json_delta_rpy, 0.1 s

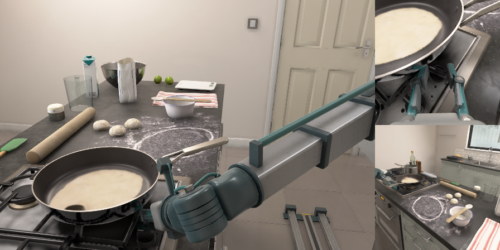R 724 414 937, 50 -66 -56, -80 -60 0, 37. Base. Camera 575 968 1376, 13 -92 -37, -99 -14 1

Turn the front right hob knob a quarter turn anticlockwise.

{"arm": {"position": {"x": -0.2, "y": -0.6, "z": 0.0}, "rotation": {"roll": 0.0, "pitch": 0.0, "yaw": 4.0}, "grip": 0.29}}
